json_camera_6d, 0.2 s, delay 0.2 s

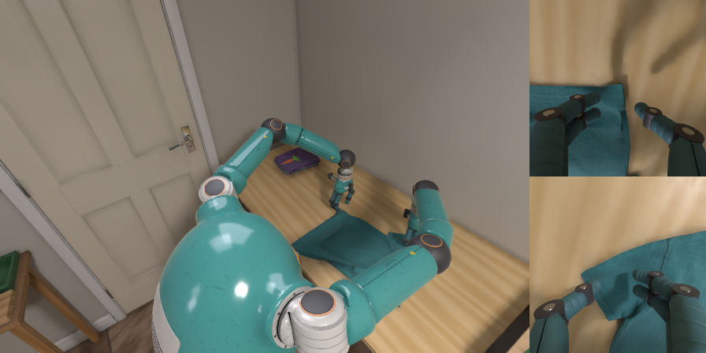R 546 233 1027, 13 80 59, -59 54 -60, 40, tips 0 -29 146, 12 27 146, -12 27 146. L 333 120 1193, 10 80 59, 82 -41 40, 44, tips 0 31 145, 12 -30 147, -12 -30 147. Base. Camera 1654, -12 -80 -59
{"right": {"position": [0.546, 0.233, 1.027], "rotation": [0.798, 0.269, -0.539, -0.588, 0.540, -0.602], "gripper": 0.040, "thumb": [0.000, -0.029, 0.146], "index": [0.012, 0.027, 0.146], "middle": [-0.012, 0.027, 0.146]}, "left": {"position": [0.333, 0.120, 1.193], "rotation": [-0.561, -0.446, 0.698, 0.821, -0.406, 0.401], "gripper": 0.044, "thumb": [0.000, 0.031, 0.145], "index": [0.012, -0.030, 0.147], "middle": [-0.012, -0.030, 0.147]}, "base": [0.000, 0.000, 0.000]}

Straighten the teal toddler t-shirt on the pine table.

{"right": {"position": [0.546, 0.234, 1.027], "rotation": [0.798, 0.269, -0.539, -0.588, 0.540, -0.602], "gripper": 0.040, "thumb": [0.000, -0.030, 0.146], "index": [0.012, 0.027, 0.146], "middle": [-0.012, 0.027, 0.146]}, "left": {"position": [0.334, 0.121, 1.195], "rotation": [-0.565, -0.444, 0.696, 0.819, -0.409, 0.403], "gripper": 0.043, "thumb": [0.000, 0.029, 0.146], "index": [0.012, -0.028, 0.147], "middle": [-0.012, -0.028, 0.147]}, "base": [0.000, 0.000, 0.000]}
